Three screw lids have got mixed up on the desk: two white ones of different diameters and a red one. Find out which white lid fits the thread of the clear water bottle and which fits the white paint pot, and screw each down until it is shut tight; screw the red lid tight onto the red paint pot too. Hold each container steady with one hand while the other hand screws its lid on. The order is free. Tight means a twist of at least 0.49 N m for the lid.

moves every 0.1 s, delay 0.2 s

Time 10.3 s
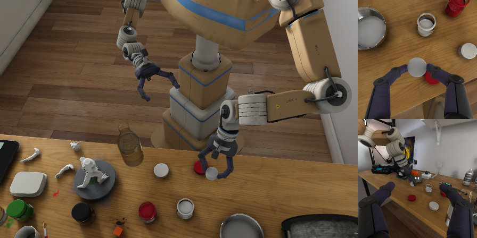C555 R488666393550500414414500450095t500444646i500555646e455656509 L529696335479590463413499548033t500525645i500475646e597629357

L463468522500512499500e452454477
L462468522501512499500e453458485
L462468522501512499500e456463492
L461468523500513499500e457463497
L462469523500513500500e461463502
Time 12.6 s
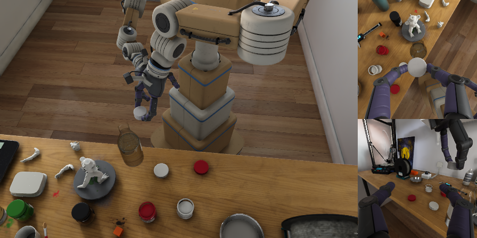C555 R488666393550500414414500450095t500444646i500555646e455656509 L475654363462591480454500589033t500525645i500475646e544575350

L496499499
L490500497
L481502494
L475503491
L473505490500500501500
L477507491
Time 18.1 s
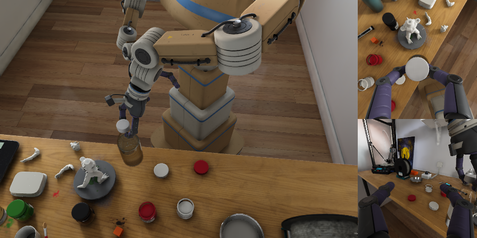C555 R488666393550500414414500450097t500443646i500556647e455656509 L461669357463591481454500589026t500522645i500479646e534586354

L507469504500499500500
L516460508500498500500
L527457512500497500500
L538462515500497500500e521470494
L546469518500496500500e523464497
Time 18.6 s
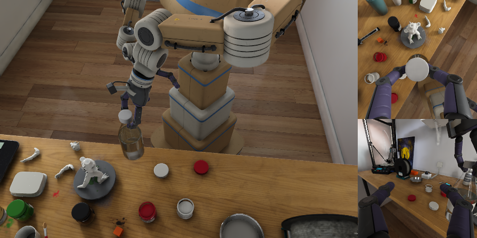C555 R488666393550500414414500450097t500443646i500556647e455656509 L465656359463591480453500588026t500522645i500479646e537579353

L551477521500495499500e522462501
L551482522500495499500e520463505
L546485526501496499500e513468510
L534488532501496498500e499469517
L518491535e484472526
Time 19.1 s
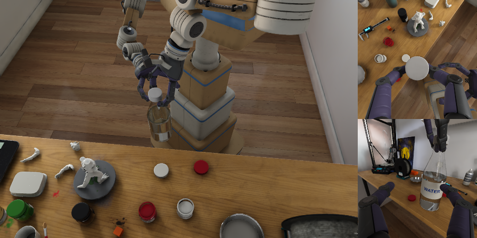C555 R488666393550500414414500450097t500443646i500556647e455656509 L491643371463590477446500584026t500522645i500479646e550558353

L502494535500498499500e475480527
L491496533e472489525
L487498530e474495523
L488498524e480497519
L492498518e486499514
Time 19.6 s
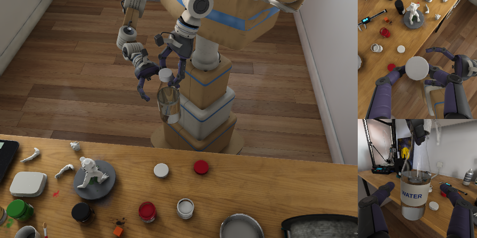C555 R488666393550500414414500450097t500443646i500556647e455656509 L492641387465591476443500582026t500522645i500479646e538548366

L496497511e492500507
Le497501502
L501498502
hold
Rt500505500i500495500
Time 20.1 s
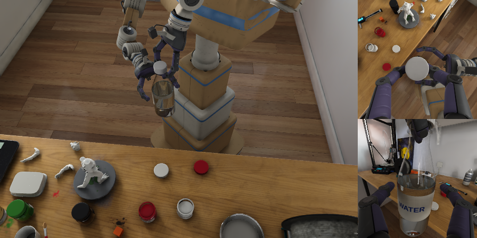C555 R488666393550500414414500450097t500443646i500556647e455656509 L489641392465591476443500582026t500522645i500479646e534548371

hold
Ri500495500
Rt500502500i500495500
Ri500495500
Rt500497500i500495500
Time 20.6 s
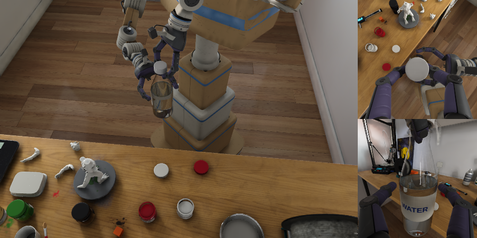C555 R488666393550500414414500450087t500448646i500552647e455656509 L489641392465591476444500583026t500522645i500479646e534548371

Ri500495500
Ri500495500
Ri500495500
Rt500503500i500499500
Rt500511500i500489500
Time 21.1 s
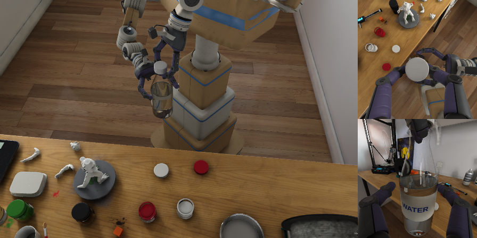C555 R488666393550500414414500450083t500445646i500545646e455656509 L489641392465591476444500583026t500522645i500479646e534548371

Rt500522499i500476497
Rt500505500i500495500
Ri500496500
Rt500511499i500481496
Rt500523497i500466491
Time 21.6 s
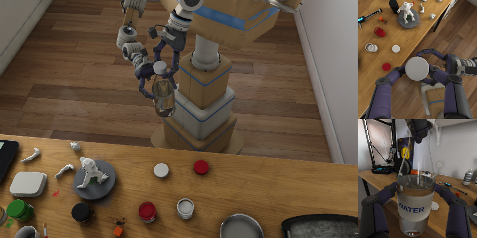C555 R488666393550500414414500450069t500453646i500539647e455656509 L489641392465591476444500583026t500522645i500479646e534548371

Rt500528495i500460487
hold
Rt500530494i500459486
hold
Rt500528495
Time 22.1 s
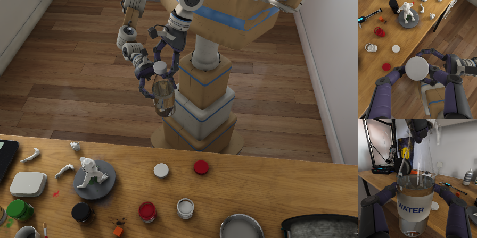C555 R488666393550500414414500450065t500455646i500537646e455656509 L489641392465591476444500583026t500522645i500479646e534548371

hold
hold
hold
hold
R502499501
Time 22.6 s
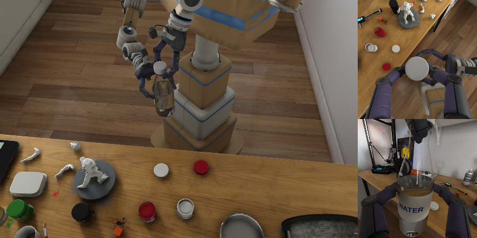C555 R488666393550500414414500450063t500456646i500536646e455656509 L489641392465591476443500582026t500521645i500479646e534548371

hold
hold
hold
L501499501t500487495i500519493
Lt500501500i500501500
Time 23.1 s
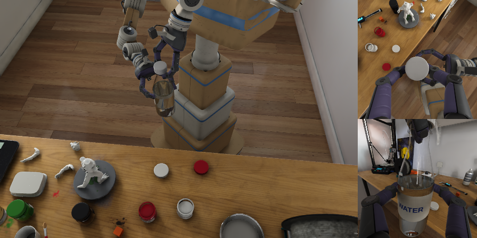C555 R488666393550500414414500450063t500456646i500536646e455656509 L490641392465591476443500582025t500521645i500479646e534548371

Lt500502500i500498500
Lt500504500i500496500
L501498501t500510500i500489500
Lt500514500i500487500
Lt500509500i500490500
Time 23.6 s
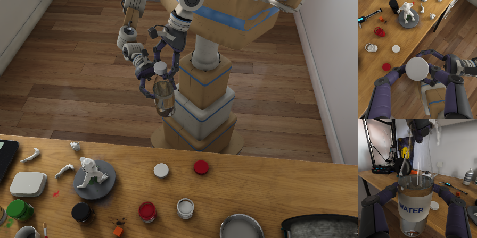C555 R489666393550500414414500450061t500457646i500535646e455656509 L489641392465591476444500583036t500527645i500475646e534548371

hold
hold
Lt500500501
L500497501502496498500
L499495501505488494500
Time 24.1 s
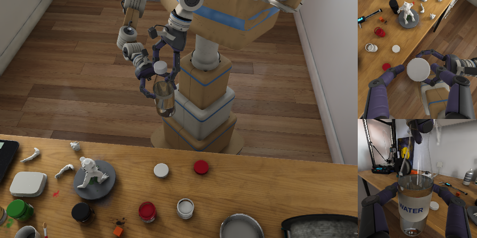C555 R489666393550500414414500450061t500457646i500534646e455656509 L489641392465591476444500583054t500536646i500465646e534548371

L498492500510477490500
L498489499516465486500e500498502
L498488499519457486500e501497502
R501498500 L498489499518454491500e502503496
L500492500514451495500e501509491
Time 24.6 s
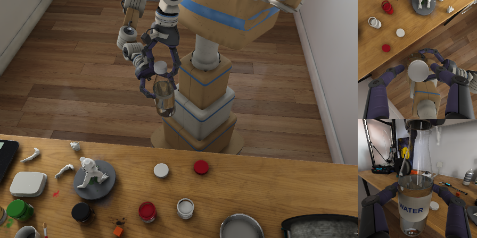C555 R488666393550500414414500450061t500457646i500534646e455656509 L489637392492599487412499547055t500536646i500465646e534547371

L501496500508448498500e501505495
L502498500502448500500e500501499
L502498501500448501500
L501498501500447501500e500501499
L501499501500447500500e500499501
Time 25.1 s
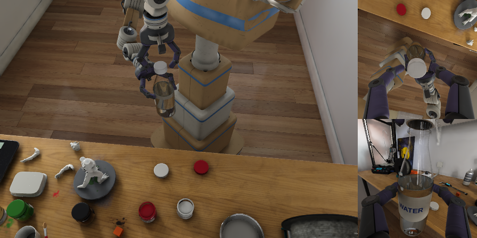C555 R489666393550500414414500450061t500457646i500534646e455656509 L489636392501600499406500465055t500536646i500465646e535549369

L501499501500447500500
L501499501500447500500e499501499
L501499501500447501500e500499500
L501498501500446501500
L501499501500446500500e500501500
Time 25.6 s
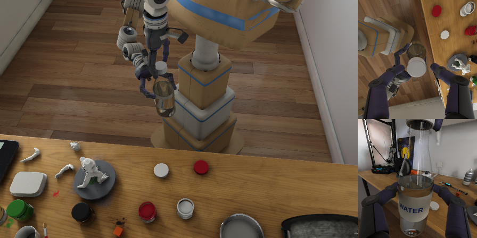C555 R488666393550500414414500450061t500457646i500534646e455656509 L489636392500600500485500401055t500536646i500465646e535549369

L501499501500446500500
L501498501500447500500e499502499
L501498501500448500500e500499500
L501499501500454500500e500497502
L501499501500465500500
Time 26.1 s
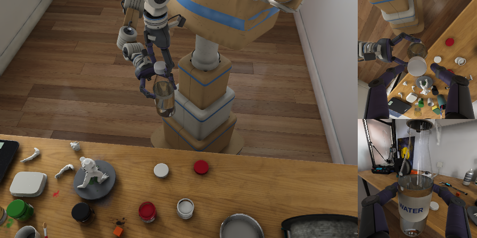C555 R488666393550500414414500450061t500457646i500534646e455656509 L489635392500600500566500425055t500536646i500465646e535550368

L501499501500477500500t500495500i500504501
hold
L501499501500498501500t500494499i500505500
Lt500494500i500505500
Lt500495500i500505500
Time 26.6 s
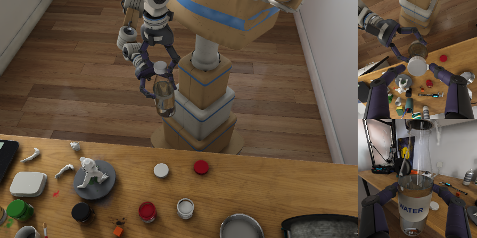C555 R488666393550500414414500450061t500457646i500534646e455656509 L489636392500600500592500461046t500531646i500468647e535549368

Lt500495500i500505500
Lt500495500i500505500
Lt500497500i500505500
Lt500493498i500511497
Lt500480492i500530488
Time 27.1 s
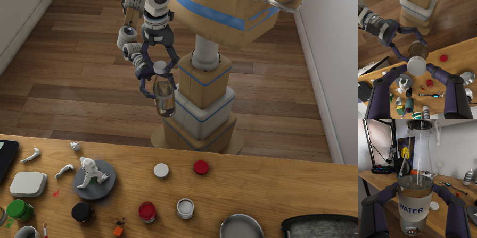C555 R489666393550500414414500450061t500457646i500534646e455656509 L489636392500600500592500461036t500526646i500473647e535549368

Lt500468484i500545475
Lt500466482i500547472
L501499501t500466483i500548472
L501500501500501500500
L501501501500513500500
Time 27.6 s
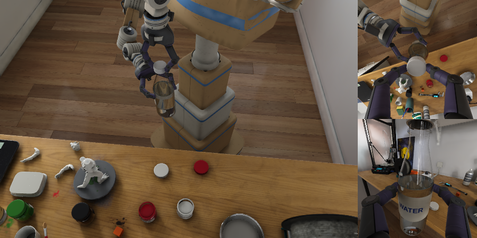C555 R489666393550500414414500450061t500457646i500534646e455656509 L489636392500600500592500461032t500523645i500475646e535550368

L501500501500533500500
L501499501500548500500e501493506
L502499501500554500500
L502499501499556500500
L502499501499555500500
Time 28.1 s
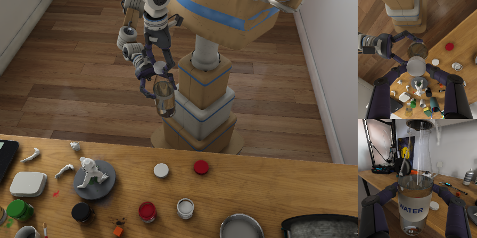C555 R489666393550500414414500450061t500457646i500534646e455656509 L489636392500600500561500421032t500523645i500474646e536548369

L501500500500555500500e500493507
L501500500500556500500
L501499500499555500500
L502499501499556500500
L501499501499557500500e500492509
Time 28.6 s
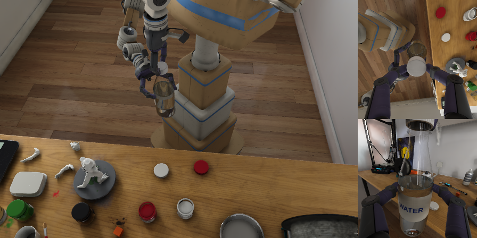C555 R489666393550500414414499450061t500457646i500534646e455656509 L489636392500600501466501406032t500523645i500475646e537544372

L501499501499556501500
L501499501499556501500
L501499501500556501500e501493508
L500499500500556501500
L500499500500556501500
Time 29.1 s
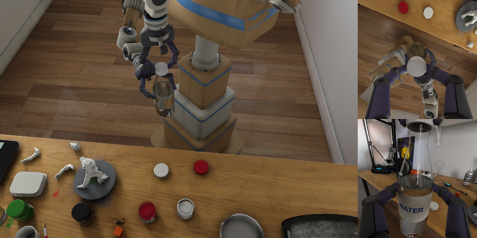C555 R488666393550500414414500450061t500457646i500534646e455656509 L489636392501600500402501480032t500523645i500475646e537541376

L500499501500556501500
L500499501500555501500
L501499501500555501500
L501499501501556501500
L501499501501544501500
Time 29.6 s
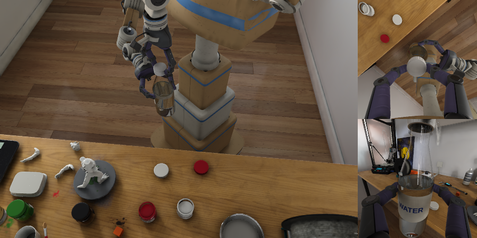C555 R488666393550500414414500450061t500457646i500534646e455656509 L489637392501600500438501579032t500523645i500475646e537537381

L501499500500522501500
hold
hold
Lt500474489i500539482
Lt500491497i500515496
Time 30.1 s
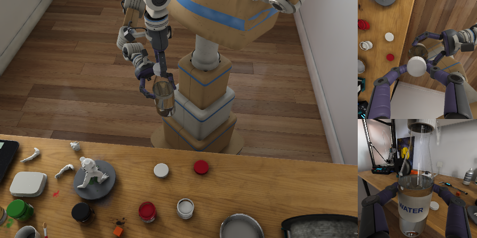C555 R488666393550500414414501450061t500457646i500534646e455656509 L489637392500600500475500597032t500523645i500475646e538536382

Lt500501500i500499500
Lt500503500i500497500
Lt500504500i500495500
Lt500510500i500490500
Lt500511500i500492500
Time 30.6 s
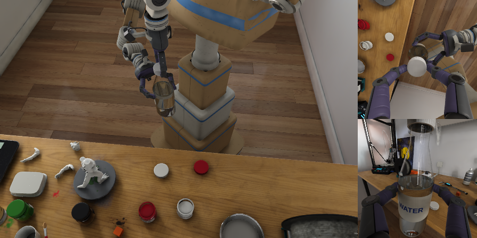C555 R489666393550500414414501450061t500457646i500534646e455656509 L489637392500600500474500597038t500527645i500472646e538536382

L501499501t500507500i500495500
hold
hold
L501499501500499500500
L502499501499492503500
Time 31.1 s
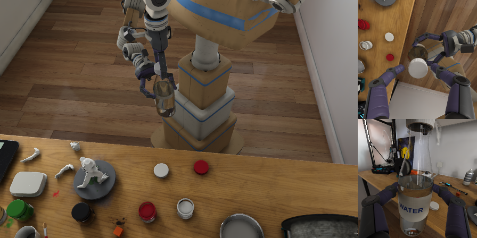C555 R489666393550500414414500450061t500457646i500534646e455656509 L489637392500600500474500596055t500536645i500465646e538536382

L502498502497482507500
L503498503493469512500
L503499503490459516500
L502499504487454516500
L500499505485454513500
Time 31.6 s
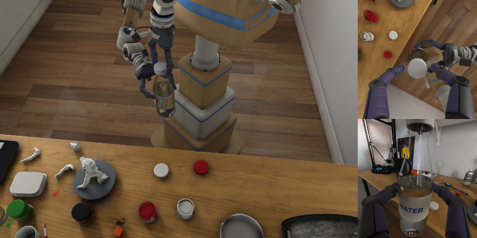C555 R489666393550500414414500450061t500457646i500534646e455656509 L489637392489599491444501583055t500536645i500465646e540535381

L500499505486463509500
L500499503490474506500
L501499501494486503500
L502499500498495501500
L502499500
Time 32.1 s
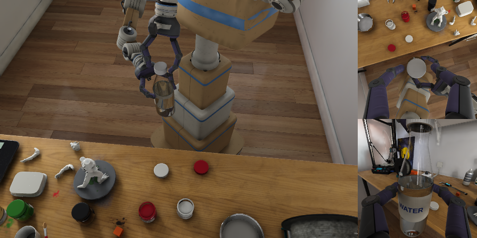C555 R488666393550500414414500450061t500457646i500534646e455656509 L489637393487591461405500532055t500536645i500465646e531534397

hold
hold
hold
L502499502t500497500i500505500
L503499502t500487498i500519496
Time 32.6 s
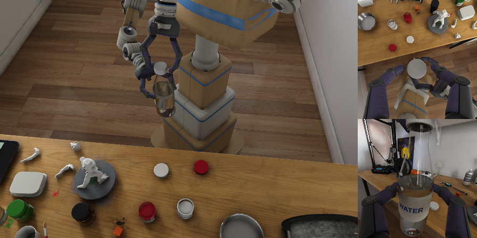C555 R488666393550500414414500450061t500457646i500534646e455656509 L489637393487591460405500530055t500536645i500465646e530534399

L503499502500501499500t500496500i500505500
Lt500496501i500504501
L501498501500500500500t500497500i500505500
Lt500482495i500526491
L501499500t500469487i500543478
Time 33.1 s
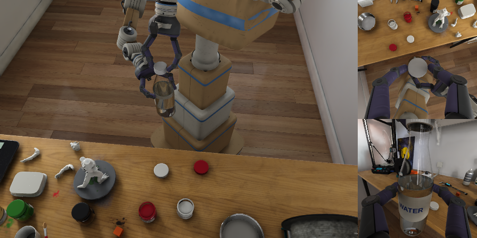C555 R488666393550500414414500450061t500457646i500534646e455656509 L489637393488591460405501531038t500529646i500474646e530534399

L501499500500501500500t500466484i500545473
L502499500500507500500t500466484i500545473
L502499500500514500500
L502499500500517501500e509495493
L503499500500518501500
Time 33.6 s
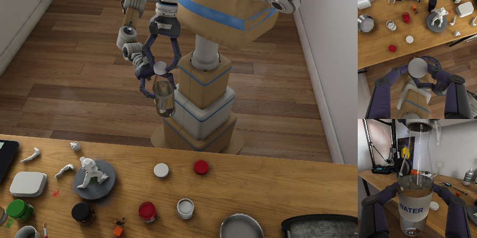C555 R488666393550500414414500450061t500457646i500534646e455656509 L489637393484591461408501540032t500525645i500477645e532533397

L503498500500518500500
L502498500500518500500
L502499500500518500500
L502499500500518500500
L502499500500517500500
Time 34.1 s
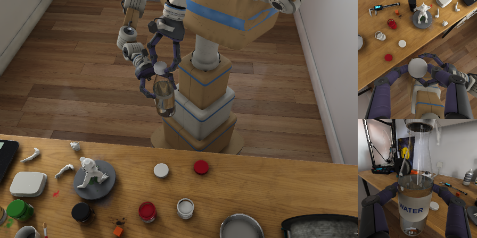C555 R488666393550500414414500450061t500457646i500534646e455656509 L489637393472591469426501568032t500525645i500477645e537532392

L502499500500517500500
L502499500500514500500
L502498500500510500500
L501498500500509500500
L501499501500508500500
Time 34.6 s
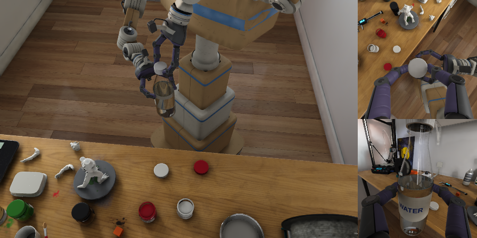C555 R489666393550500413413500450061t500457646i500534646e455656509 L490637393465591477447501585032t500525645i500477645e541532384

L501499501500508500500
L501499501500508500500e506501491
L501498500500508500500
L502498500500508500500
L502499501500507500500
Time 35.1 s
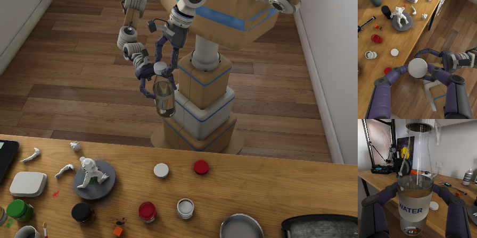C555 R488666393550500413413500450060t500457646i500534646e456657509 L489637393462591482458500591032t500525645i500477645e543533380

L501499501500505500500
L501499501500504500500
Rt500529495i500465488 L501498501500504500500
L501498501500505500500
hold
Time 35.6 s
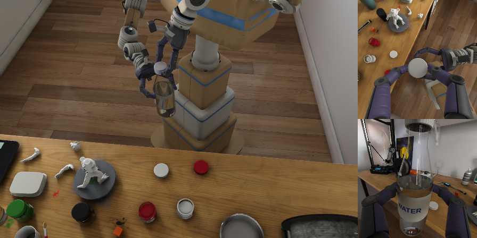C555 R488666393549500413413500451060t500456646i500533645e456657510 L490637392461591485465500594032t500525645i500477645e546534377

L501499501499504501500
L501499501499505501500
L501498501500505500500
L501498501500505500500
R501499501500500500500 L501499501500500500500
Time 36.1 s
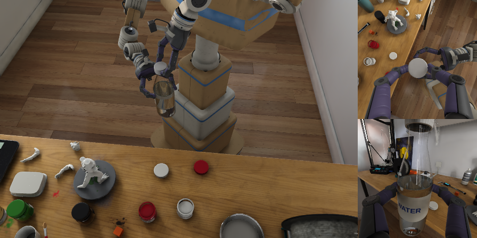C555 R488666393549500413413500451060t500456646i500533645e456657510 L490637392460591487469500595032t500525645i500477645e547534375

hold
hold
hold
hold
Rt500521497i500475494
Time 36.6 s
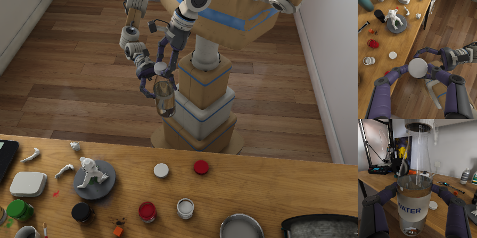C555 R488666393547500412412500453060t500456646i500532645e457657510 L490637392460591487468499595032t500525645i500477645e547535375

Rt500506500i500492499
Rt500499500i500501500
Rt500497500i500503500
Rt500495500i500505501
Rt500483499i500523501
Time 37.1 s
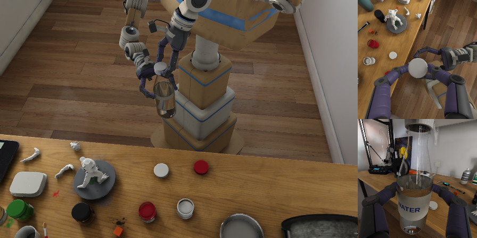C555 R488666393548500412412500452067t500453647i500536645e457657510 L490637392460591487469500595032t500525645i500477645e547535375

Rt500481498i500526500
Rt500491499i500518500
Rt500503500i500505500
hold
hold
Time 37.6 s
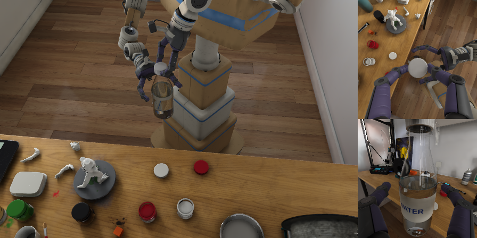C555 R489666393549500413413500451105t500438646i500559646e456657510 L490637392460591488469500595032t500525645i500477645e547535375

Rt500502500 L503498498499498500500
Ri500499500 L506498493
L509497485
L512497479
L515498475
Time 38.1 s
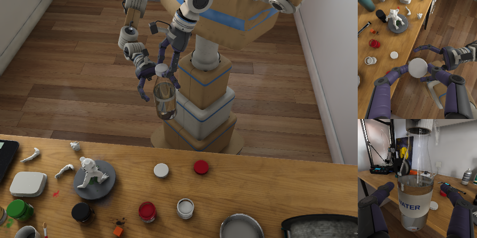C555 R488666393549500413413500451098t500443646i500557647e456657510 L491637389460591486468500595032t500525645i500477645e549535373

L514498476e525514473
L506500483
L495502490
L483504491
L474508487e485522486
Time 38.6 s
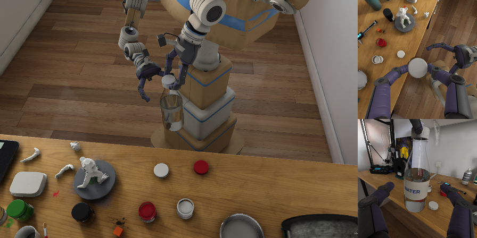C555 R489666392549500413413500451098t500443646i500557647e456657510 L496638379460591487468500595032t500525645i500477645e558540363

L467512481e481527485
L462515476500500501500e479525491
L459515475e477527493
Rt500506500i500493500 L460515477499501501500e476530494
Rt500511500i500488500 L464517479
